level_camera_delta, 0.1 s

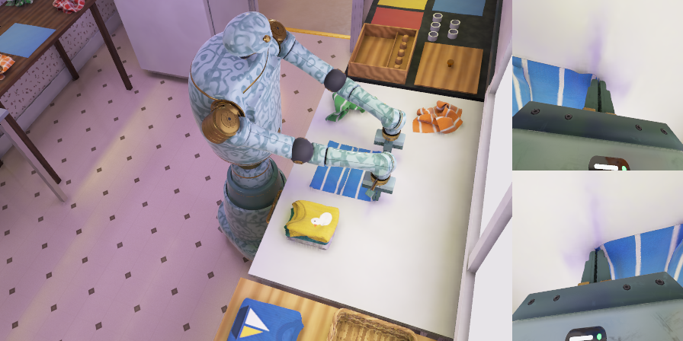R 293 1465 966, -2 100 1, -93 -2 36, 2. L 369 1465 1168, -1 100 -1, 94 1 -35, 2. Base. Camera 2279, -9 79 61, 99 11 0

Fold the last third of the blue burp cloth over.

R499503500500500500501 L500503501500500500502 B500500500
